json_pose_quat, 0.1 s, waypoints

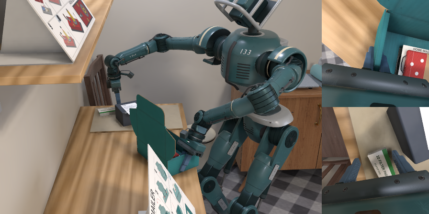R 428 -511 851, -8 3 -100, 41 91 0, 77. L 482 116 803, 52 1 -85, 0 -100 -1, 9. Base. Camera 1248 1180 1670, -49 -77 -42, -84 54 -2
{"right": {"position": [0.428, -0.511, 0.851], "rotation": [0.041, -0.209, -0.977, -0.008], "gripper": 0.077}, "left": {"position": [0.482, 0.116, 0.803], "rotation": [0.003, -0.962, 0.001, -0.272], "gripper": 0.009}, "base": [0.000, 0.000, 0.000]}

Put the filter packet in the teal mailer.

{"right": {"position": [0.479, -0.519, 0.856], "rotation": [-0.005, -0.112, -0.994, 0.006]}, "left": {"position": [0.483, 0.116, 0.803], "rotation": [0.006, -0.960, 0.000, -0.278], "gripper": 0.004}, "base": [0.000, 0.000, 0.001]}
